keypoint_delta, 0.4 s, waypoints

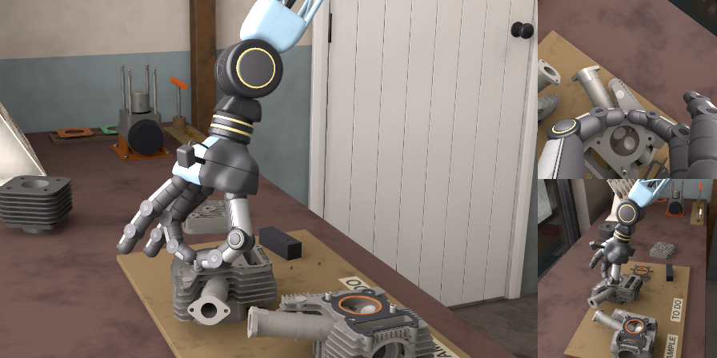R -99 441 1057, -26 92 -30, -83 -5 56, 3, tips 0 -17 159, 30 99 174, 0 10 161, -30 100 174. Camera 540, 0 29 96, 100 -1 0

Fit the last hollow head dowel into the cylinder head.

R500500500504500497496500503t500495500i500501499m500504499r500501500
